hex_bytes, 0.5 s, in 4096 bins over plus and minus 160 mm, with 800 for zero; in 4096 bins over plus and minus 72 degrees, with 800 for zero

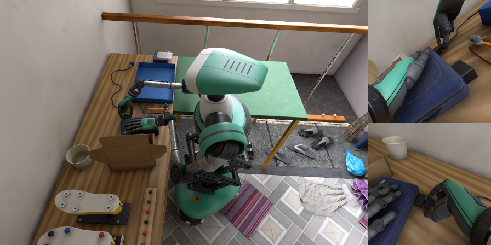R -324 1069 869, 10 86 -50, -98 0 -18, 20, tips 12 24 124, 17 72 126, 7 45 62, -10 43 56, -22 42 51. L -215 1095 785, -38 93 0, 93 38 3, 30, tips 55 -104 74, 27 -143 97, 5 -154 101, -17 -145 97, -40 -122 85. Base. Camera 1094, 3 79 61, 100 -3 0

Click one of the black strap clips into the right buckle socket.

76180679C800800800CC880E7F68017F37FD7FA8007FD8238068068147F77FD818800800800800800800D7D8008008007F180580A7FB7F4805800800800800800800800800800
